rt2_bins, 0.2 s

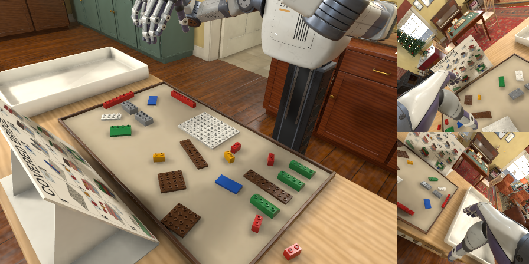R 398 -444 251, 0 0 -100, 100 0 0, 96, tips 15 -12 123, 21 106 124, 4 106 125, -13 107 122, -28 104 102. L 622 -65 333, 0 0 -100, -100 0 0, 96, tips 15 12 123, 21 -106 124, 4 -106 125, -13 -107 122, -28 -104 102. Base. Camera 1029 460 519, -57 -57 -59, -72 69 3

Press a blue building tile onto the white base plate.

0 128 128 128 128 128 128 0 128 128 128 127 128 128 128 120 128 128 126 129 128 128 128 128 128 128 128 128 128 0 128 128 128 128 128 128 128 128 128 128 128 128 128 128 128 128 128 128
